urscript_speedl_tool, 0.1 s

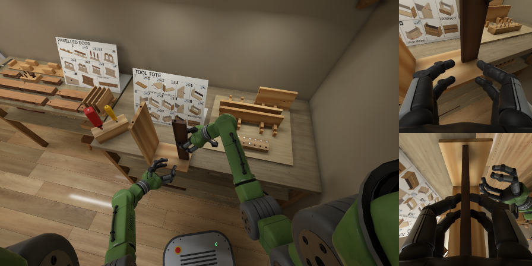R -70 709 420, -65 74 15, -21 1 -98, 9, tips 19 -12 145, 18 13 145, -18 13 146, -18 -12 146. L -146 827 356, 56 38 73, 79 0 -61, 40, tips 19 28 146, 18 -28 147, -18 -28 146, -18 28 147. Base. Camera 1669, 0 83 56, 100 0 0

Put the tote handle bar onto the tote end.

speedl(in_tool([0.000, 0.000, 0.000, 0.01, -0.01, 0.05]), a=5) # right
rq_move(255) # right
set_thumb([0.000, 0.000, 0.000]) # right
set_index([0.000, 0.000, 0.000]) # right
set_middle([0.000, 0.000, 0.000]) # right
set_ring([0.000, 0.000, 0.000]) # right
speedl(in_tool([0.001, 0.004, -0.004, 0.00, 0.00, 0.00]), a=5) # left
rq_move(173) # left
set_thumb([0.000, 0.000, 0.000]) # left
set_index([0.000, 0.000, 0.000]) # left
set_middle([0.000, 0.000, 0.000]) # left
set_ring([0.000, 0.000, 0.000]) # left
set_base([0.000, 0.000, 0.00])
